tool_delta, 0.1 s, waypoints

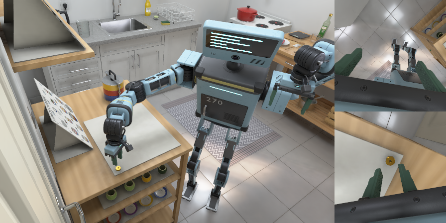R -185 886 746, 1 100 0, -37 0 -93, 34. L 505 535 753, 0 100 0, -91 0 41, 110. Base. Camera 970, 4 62 79, 100 -6 0

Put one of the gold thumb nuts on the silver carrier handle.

R498500536500499488500 L500500500500500500500 B500500500
